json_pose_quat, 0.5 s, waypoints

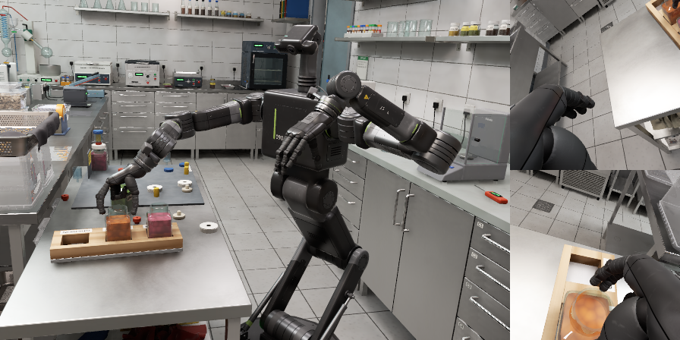R 677 -75 122, 22 24 -95, 75 -66 1, 71, tips 15 4 124, 24 90 126, 7 91 126, -10 40 63, -21 40 55. L 401 339 304, 0 0 -100, -97 25 0, 96, tips 15 12 123, 21 -106 124, 4 -106 125, -13 -107 122, -28 -104 102. Base. Camera 1233 1053 585, -67 -70 -26, -73 68 5
{"right": {"position": [0.677, -0.075, 0.122], "rotation": [0.065, -0.898, -0.409, -0.151], "gripper": 0.071, "thumb": [0.015, 0.004, 0.124], "index": [0.024, 0.090, 0.126], "middle": [0.007, 0.091, 0.126], "ring": [-0.010, 0.040, 0.063], "little": [-0.021, 0.040, 0.055]}, "left": {"position": [0.401, 0.339, 0.304], "rotation": [0.000, 0.614, -0.789, -0.001], "gripper": 0.096, "thumb": [0.015, 0.012, 0.123], "index": [0.021, -0.106, 0.124], "middle": [0.004, -0.106, 0.125], "ring": [-0.013, -0.107, 0.122], "little": [-0.028, -0.104, 0.102]}, "base": [0.000, 0.000, 0.000]}

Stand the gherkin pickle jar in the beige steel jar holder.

{"right": {"position": [0.677, -0.075, 0.166], "index": [0.023, 0.089, 0.126], "middle": [0.007, 0.089, 0.125], "ring": [-0.010, 0.040, 0.066], "little": [-0.021, 0.040, 0.058]}}
